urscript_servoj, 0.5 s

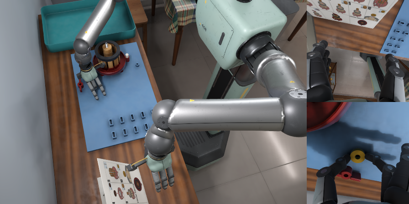R joints 85 25 -122 63 -57 10 29, 623 -254 31, 0 0 -100, -24 97 0, 32, tips 0 -26 145, 23 95 135, 0 23 146, -23 96 134. L joints -40 136 36 100 -70 31 -135, 532 359 347, 0 0 -100, 0 -100 0, 126, tips 0 76 145, 23 -74 147, 0 -74 147, -23 -74 147. Torso joints 805. Base. Camera 664 555 1183, -23 -44 -87, -91 40 4
servoj([1.4861, 0.4394, -2.1247, 1.0978, -0.9957, 0.1825, 0.4987]) # right
rq_move(191) # right
set_thumb([0.000, -0.026, 0.145]) # right
set_index([0.023, 0.095, 0.135]) # right
set_middle([0.000, 0.023, 0.146]) # right
set_ring([-0.023, 0.096, 0.134]) # right
servoj([-0.6979, 2.3780, 0.6347, 1.7436, -1.2185, 0.5337, -2.3538]) # left
rq_move(0) # left
set_thumb([0.000, 0.076, 0.145]) # left
set_index([0.023, -0.074, 0.147]) # left
set_middle([0.000, -0.074, 0.147]) # left
set_ring([-0.023, -0.074, 0.147]) # left
set_torso([0.805])
set_base([0.000, 0.000, 0.0000])

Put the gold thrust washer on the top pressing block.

servoj([1.6418, 0.5517, -2.1480, 1.3263, -1.0517, 0.1809, 0.5093]) # right
rq_move(220) # right
set_thumb([0.000, -0.022, 0.144]) # right
set_index([0.023, 0.091, 0.138]) # right
set_middle([0.000, 0.017, 0.145]) # right
set_ring([-0.023, 0.089, 0.139]) # right
servoj([-0.6920, 2.3783, 0.6353, 1.7446, -1.2228, 0.5372, -2.3547]) # left
set_torso([0.803])
set_base([0.000, 0.000, 0.0003])
